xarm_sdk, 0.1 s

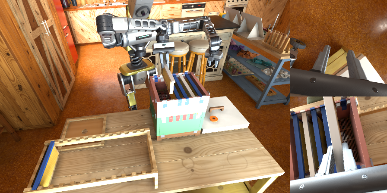R 439 -41 408, 52 -19 -84, -34 -94 0, 17. L 349 444 246, -12 33 -94, 94 35 1, 36. Base. Camera 1100 -482 821, -71 34 -62, 46 89 -4
right.set_servo_cartesian([439.4, -40.9, 408.4, 179.9, -33.4, -19.5])
right.set_gripper_position(133)
left.set_servo_cartesian([349.5, 444.3, 245.6, 179.6, -20.5, 110.7])
left.set_gripper_position(278)
base.move(0.0, 0.0, 0.0)

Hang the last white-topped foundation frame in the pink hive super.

right.set_servo_cartesian([440.8, -41.1, 393.2, 179.9, -33.3, -19.6])
right.set_gripper_position(0)
